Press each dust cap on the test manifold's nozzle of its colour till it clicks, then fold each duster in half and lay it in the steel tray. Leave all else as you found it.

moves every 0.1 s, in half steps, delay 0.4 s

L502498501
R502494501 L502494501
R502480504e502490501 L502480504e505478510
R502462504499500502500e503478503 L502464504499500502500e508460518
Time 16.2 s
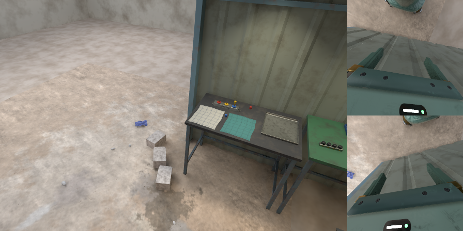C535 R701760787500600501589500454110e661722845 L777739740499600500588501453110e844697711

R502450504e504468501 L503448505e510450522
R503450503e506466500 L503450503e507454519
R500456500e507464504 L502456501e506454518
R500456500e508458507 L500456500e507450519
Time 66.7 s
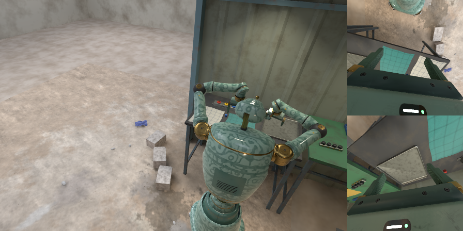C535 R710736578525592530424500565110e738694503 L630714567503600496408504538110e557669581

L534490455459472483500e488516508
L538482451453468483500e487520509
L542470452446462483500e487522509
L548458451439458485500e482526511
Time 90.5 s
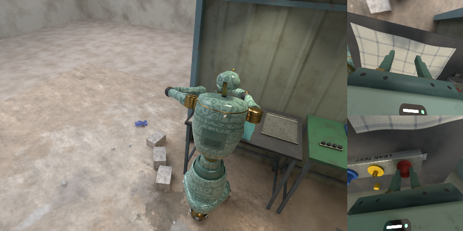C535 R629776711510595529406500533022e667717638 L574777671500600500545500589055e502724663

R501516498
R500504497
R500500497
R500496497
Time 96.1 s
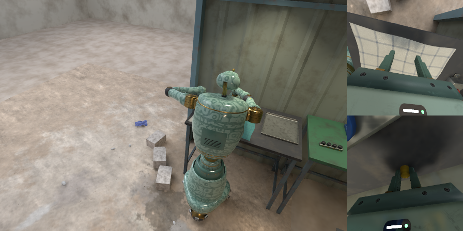C535 R676785725524592532420500560023e674722637 L574778671500600500545500589055e502724663

R456426465500514500500
R438448449500522500500
R425466443500524500500
R422474440499524502500e493464502
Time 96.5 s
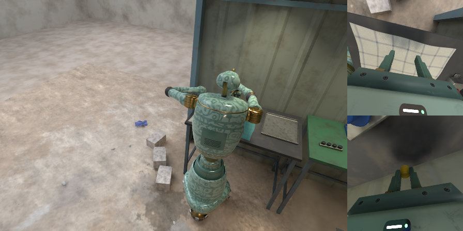C535 R675770724523592531420500560023e681713636 L574778671500600500545500589055e502724663

R423480439499524502500
R431480443500522500500
R447486457500518500500
R465492473497512500500
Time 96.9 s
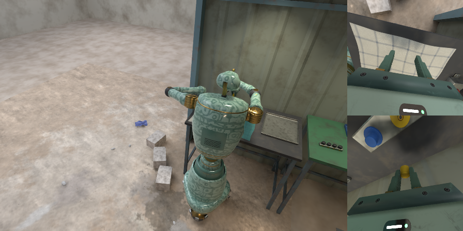C535 R662759714528592528429500571023e683705636 L574778671500600500545500589055e502724663

R482502487
R494510495
R498514499
R500510500
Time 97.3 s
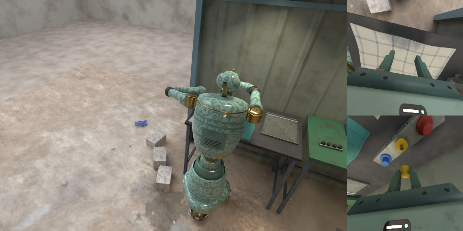C535 R650756704531592524440500580023e680701636 L574777671500600500545500589055e502724663

hold
R498502499
hold
hold
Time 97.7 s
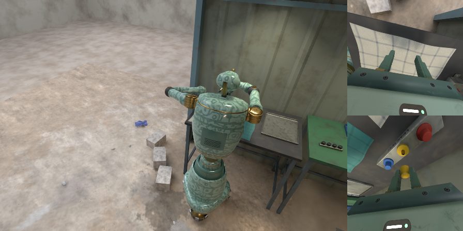C535 R648758703532592522441501581023e679702637 L574777671500600500545500589055e502724663

hold
R500512497
R500530497
R498554496
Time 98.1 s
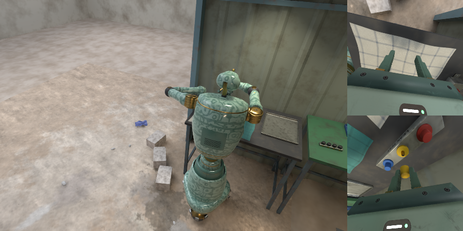C535 R648758703532592522441501581023e679702637 L574777671500600500545500589055e502724663

R497566497
R497562497e497530500
R498550499
R501538498
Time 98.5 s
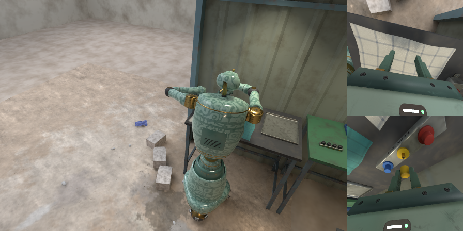C535 R648764702532592522441501581023e679706637 L574777671500600500545500589055e502724663

R503530500
R503524500
R504528501500500500500
R504530501
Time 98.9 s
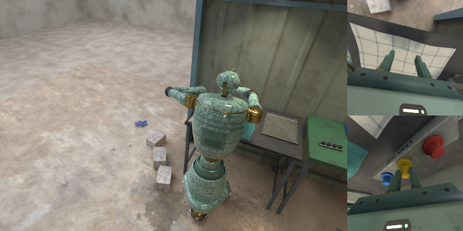C535 R648776702532592522441501581023e678712637 L574777671500600500545500589055e502724663

hold
hold
hold
R501514498
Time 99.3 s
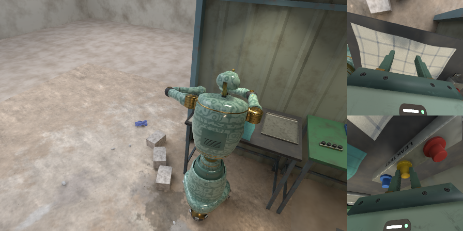C535 R648776703532592524441500581023e678713637 L574777671500600500545500589055e502724663

R500504497
R500500497
R500496497
hold
hold
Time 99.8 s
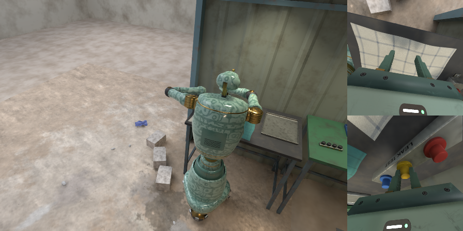C535 R648776703532592524441500581023e678712637 L574778671500600500545500589055e502724663

R500496497499500502521
hold
hold
hold
